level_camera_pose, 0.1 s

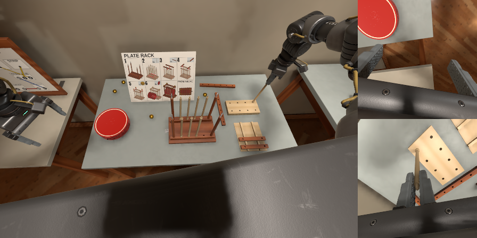R 481 578 547, 0 100 0, -46 0 -89, 9. L -439 440 210, 0 100 0, -33 0 -94, 110. Base. Head -11 61. Camera 1573, 0 88 48, 100 0 0
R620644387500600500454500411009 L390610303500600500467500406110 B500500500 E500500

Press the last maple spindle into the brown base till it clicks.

R620643387500600500454500411000
